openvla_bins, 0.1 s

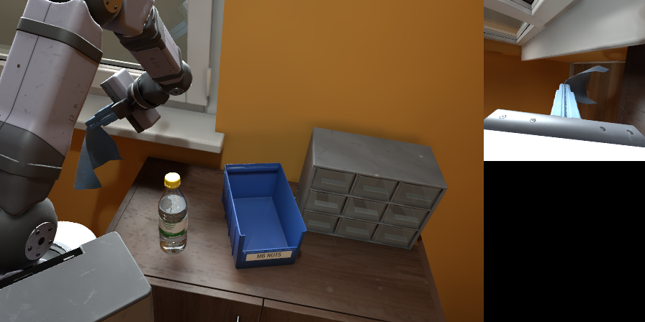R -350 -90 894, -80 28 54, 52 77 38, 1. Camera 738, 10 -78 -62

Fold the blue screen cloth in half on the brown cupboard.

125 140 138 127 133 122 0
